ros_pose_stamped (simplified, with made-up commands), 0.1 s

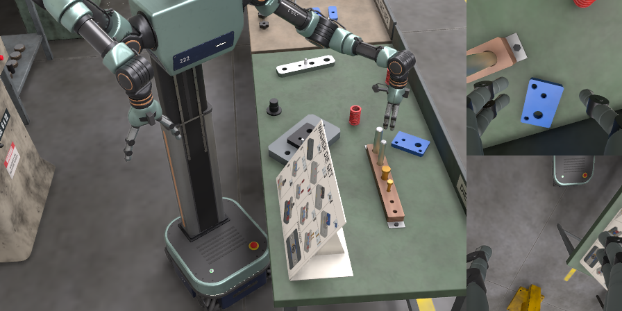R 396 -331 1361, 0 0 -100, 0 100 0, 126, tips 0 -75 146, 12 74 147, -12 74 147. L 466 550 1037, 0 -1 -100, -56 83 -1, 87, tips 0 53 146, 12 -51 146, -12 -51 146. Base. Camera 1458 -680 2358, -62 35 -70, 55 83 -7
right_pose: {position: {x: 0.3963, y: -0.3314, z: 1.3607}, orientation: {x: 0.000, y: 1.000, z: 0.002, w: 0.000}}
right_gripper: {position: 0.1261}
right_thumb: {thumb_x: 0.0000, thumb_y: -0.0749, thumb_z: 0.1456}
right_index: {index_x: 0.0115, index_y: 0.0737, index_z: 0.1467}
right_middle: {middle_x: -0.0115, middle_y: 0.0737, middle_z: 0.1467}
left_pose: {position: {x: 0.4656, y: 0.5502, z: 1.0368}, orientation: {x: -0.293, y: 0.956, z: -0.004, w: 0.000}}
left_gripper: {position: 0.0868}
left_thumb: {thumb_x: 0.0000, thumb_y: 0.0525, thumb_z: 0.1455}
left_index: {index_x: 0.0115, index_y: -0.0514, index_z: 0.1465}
left_middle: {middle_x: -0.0115, middle_y: -0.0513, middle_z: 0.1465}
base: {forward: 0.0000, left: 0.0000, turn_left: 0.000}

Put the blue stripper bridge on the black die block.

right_pose: {position: {x: 0.3968, y: -0.3303, z: 1.3607}, orientation: {x: 0.000, y: 1.000, z: 0.001, w: 0.000}}
right_index: {index_x: 0.0115, index_y: 0.0736, index_z: 0.1468}
right_middle: {middle_x: -0.0115, middle_y: 0.0736, middle_z: 0.1468}
left_pose: {position: {x: 0.4660, y: 0.5511, z: 1.0362}, orientation: {x: -0.293, y: 0.956, z: -0.005, w: 0.000}}
left_gripper: {position: 0.0878}
left_thumb: {thumb_x: 0.0000, thumb_y: 0.0528, thumb_z: 0.1458}
left_index: {index_x: 0.0115, index_y: -0.0517, index_z: 0.1465}
left_middle: {middle_x: -0.0115, middle_y: -0.0516, middle_z: 0.1465}
base: {forward: -0.0191, left: 0.0484, turn_left: -0.093}
